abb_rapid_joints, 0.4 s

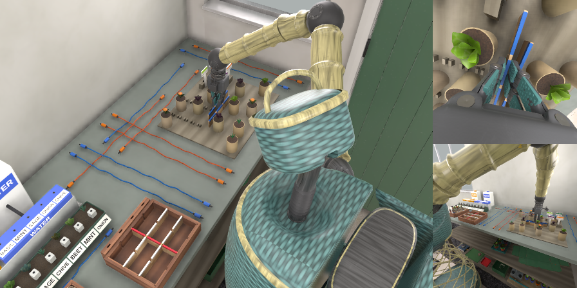R joints 135 51 10 95 -60 -51 -87, 711 -562 851, 0 -1 -100, -98 -18 0, 10. Torso joints 612. Base. Camera -104 493 2060, 41 -53 -75, -78 -62 1
MoveAbsJ [135.4,50.5,10.0,95.2,-59.6,-50.7,-86.8], vmax, fine, tool0;
g_MoveTo 10.0;
Set_torso [611.9];
Set_base [0.0,0.0,0.0];

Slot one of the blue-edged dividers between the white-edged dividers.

MoveAbsJ [135.4,50.6,10.0,95.2,-59.5,-50.7,-86.9], vmax, fine, tool0;
g_MoveTo 0.0;
